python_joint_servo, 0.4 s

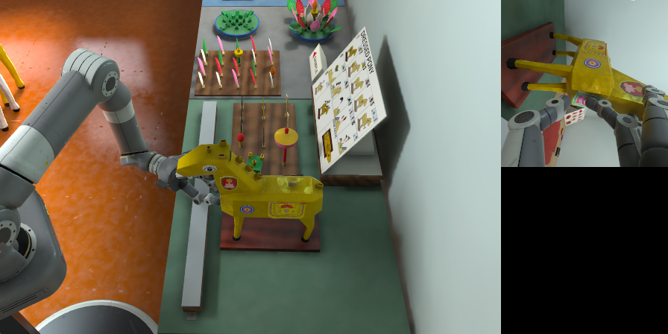R joints -33 72 6 101 -125 115 129, 577 56 172, 52 -85 -4, 11 2 99, 24, tips 0 -36 176, 30 106 171, 0 11 177, -30 95 176. Torso joints 824. Base. Camera 279 -698 1266, 31 55 -78, 87 -50 -1
arm.servo_j([-0.572, 1.252, 0.101, 1.757, -2.189, 1.999, 2.247])
arm.gripper.move(0.024)
arm.move_thumb(0.000, -0.036, 0.176)
arm.move_index(0.030, 0.106, 0.171)
arm.move_middle(0.000, 0.011, 0.177)
arm.move_ring(-0.030, 0.095, 0.176)
torso.move(0.824)
base.move(0.000, 0.000, 0.000)

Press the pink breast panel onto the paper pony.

arm.servo_j([-0.569, 1.260, 0.100, 1.753, -2.191, 1.996, 2.252])
arm.gripper.move(0.033)
arm.move_thumb(0.000, -0.040, 0.176)
arm.move_index(0.030, 0.107, 0.172)
arm.move_middle(0.000, 0.017, 0.179)
arm.move_ring(-0.030, 0.094, 0.177)
